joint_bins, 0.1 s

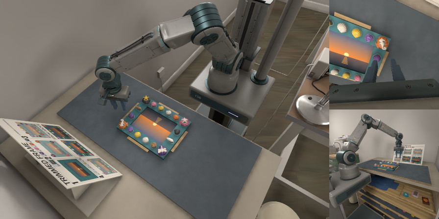R joints -1 35 -45 95 28 61 -78, 513 -268 134, 1 0 -100, 43 -90 1, 30. Torso joints 495. Base. Camera 817 228 864, -45 -37 -82, -59 81 -4

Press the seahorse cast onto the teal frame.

126 125 121 131 128 130 128 111 128 128 128 128
